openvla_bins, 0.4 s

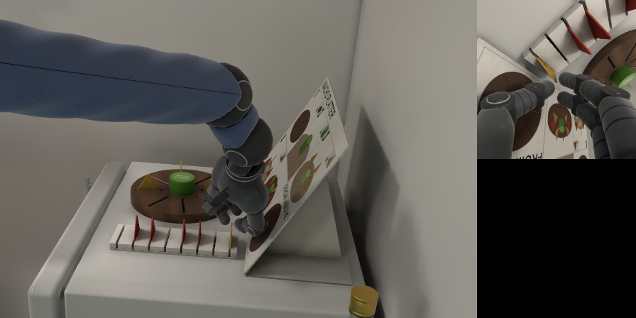R -5 109 1110, -7 52 85, -67 -66 34, 4, tips 0 -14 176, 15 12 178, -15 12 178. Camera 607, 6 -92 -39

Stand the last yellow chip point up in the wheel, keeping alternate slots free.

127 135 131 128 128 128 0 128 132 128 128 123 128 128 125 128
